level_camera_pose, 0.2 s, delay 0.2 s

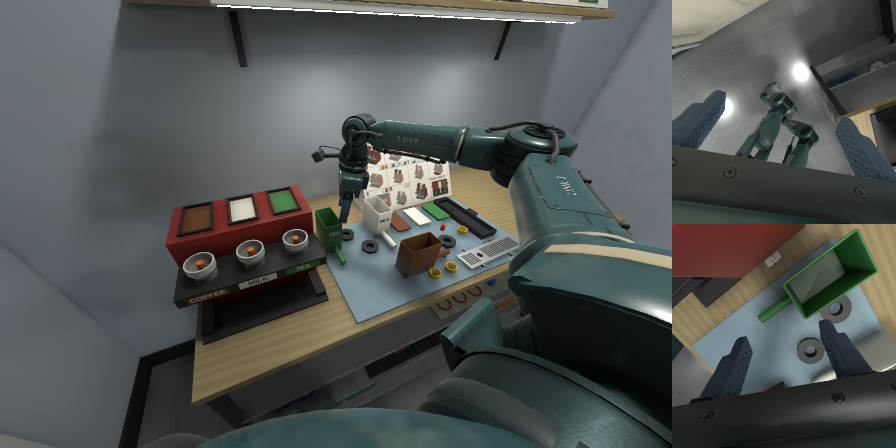R 19 349 508, -15 99 -1, 0 1 100, 68. L -505 178 -52, 1 100 1, 27 -1 96, 110. Base. Head -34 38. Camera 528, 0 62 79, 100 0 0
R505587377485599499500501600068 L374545237501600501527499596110 B500500500 E500500

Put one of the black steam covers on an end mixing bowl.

R508599393485599495471500596068 E501500
